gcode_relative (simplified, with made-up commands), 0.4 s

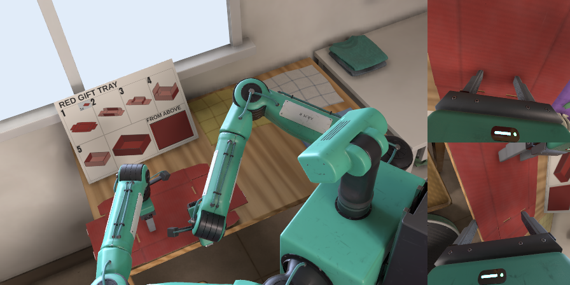R 474 100 809, 55 -31 -78, 68 -37 63, 101. L 635 158 775, 0 0 -100, -88 47 0, 71. Base. Camera -170 663 2040, 47 -50 -72, -79 -61 -9

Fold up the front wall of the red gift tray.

T1 G91 G1 X0.1 Y-0.6 Z1.2 A0.0 B0.0 C0.0 S100.0
